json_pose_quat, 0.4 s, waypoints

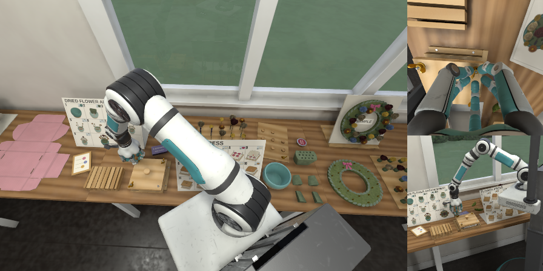R 571 227 102, 0 0 -100, 11 -99 0, 22, tips 0 -18 147, 21 -7 147, 12 16 147, -11 15 147, -18 -5 146. Base. Camera 5 151 942, 49 -30 -82, -52 -86 0
{"arm": {"position": [0.571, 0.227, 0.102], "rotation": [0.000, 0.998, 0.057, 0.000], "gripper": 0.022, "thumb": [0.000, -0.018, 0.147], "index": [0.021, -0.007, 0.147], "middle": [0.012, 0.016, 0.147], "ring": [-0.011, 0.015, 0.147], "little": [-0.018, -0.005, 0.146]}, "base": [0.000, 0.000, 0.000]}

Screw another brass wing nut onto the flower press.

{"arm": {"position": [0.572, 0.226, 0.103], "rotation": [0.001, 0.884, 0.468, 0.000], "gripper": 0.020, "index": [0.018, -0.006, 0.147], "middle": [0.010, 0.014, 0.147], "little": [-0.018, -0.006, 0.146]}}
